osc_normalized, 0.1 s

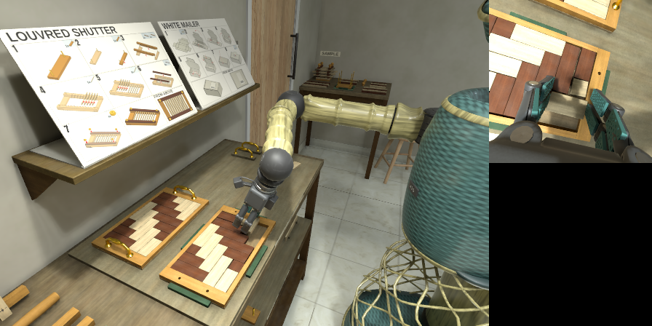R 697 98 65, 34 -17 -92, -32 -94 5, 66. Camera 617 797 634, 11 -87 -47, -99 -13 0

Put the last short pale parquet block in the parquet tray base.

[0.003, 0.004, -0.013, -0.016, -0.004, 0.001, 0.00]
